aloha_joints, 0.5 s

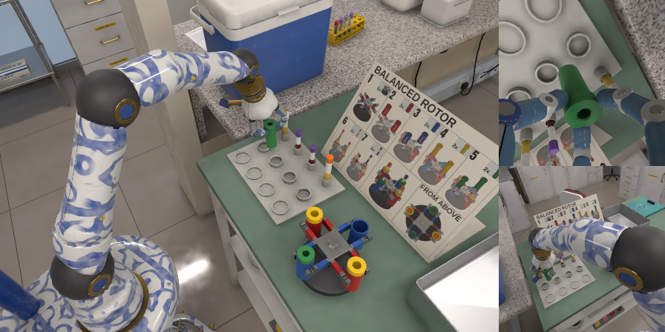R joints 3 26 -1 90 1 44 -1, 631 -35 1017, 33 -2 -94, 94 -5 34, 33, tips 0 -24 146, 22 12 146, -22 13 146. Torso joints 522. Camera 8 -484 1741, 50 43 -76, 59 -81 -7
[0.047, 0.462, -0.020, 1.576, 0.015, 0.762, -0.014, 0.23, 0.000, -0.024, 0.146, 0.022, 0.012, 0.146, -0.022, 0.013, 0.146, 0.522]

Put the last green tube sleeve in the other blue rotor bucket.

[0.194, 0.337, -0.099, 1.657, 0.054, 0.796, -0.032, 0.13, 0.000, -0.018, 0.144, 0.014, 0.009, 0.144, -0.016, 0.009, 0.144, 0.522]
